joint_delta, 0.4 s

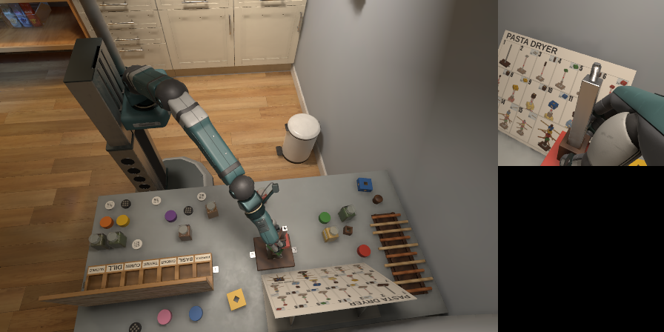R joints 57 57 58 17 41, 530 -656 225, 49 -3 -87, 2 -100 5, 25, tips 15 25 125, 21 66 125, 4 65 126. Torso joints 696. Base. Camera 364 -888 1115, 9 50 -86, 99 -13 3

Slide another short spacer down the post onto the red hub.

R500501499500500507t500495500i500504500m500505500 B500500500
